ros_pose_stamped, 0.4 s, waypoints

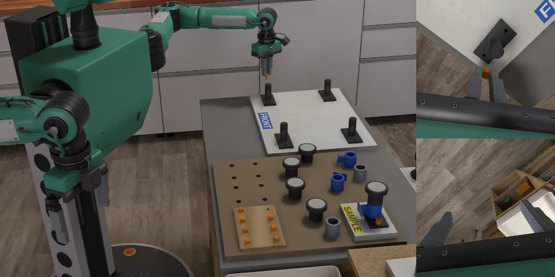R 423 -510 331, 0 0 -100, 0 100 0, 110. L 281 728 125, 0 -1 -100, -48 -88 1, 13. Base. Camera 1037 -1128 942, -42 77 -48, 89 46 -5
right_pose: {position: {x: 0.4233, y: -0.5102, z: 0.3314}, orientation: {x: 0.000, y: -1.000, z: 0.000, w: 0.001}}
right_gripper: {position: 0.1100}
left_pose: {position: {x: 0.2814, y: 0.7276, z: 0.1246}, orientation: {x: 0.968, y: -0.249, z: 0.000, w: 0.004}}
left_gripper: {position: 0.0125}
base: {forward: 0.0000, left: 0.0000, turn_left: 0.000}

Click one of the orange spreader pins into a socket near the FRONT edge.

right_pose: {position: {x: 0.4235, y: -0.5107, z: 0.3313}, orientation: {x: 0.000, y: -1.000, z: -0.001, w: 0.000}}
left_pose: {position: {x: 0.2791, y: 0.7327, z: 0.0814}, orientation: {x: 0.970, y: -0.245, z: -0.001, w: 0.003}}
left_gripper: {position: 0.0000}
base: {forward: 0.0001, left: -0.0001, turn_left: 0.000}
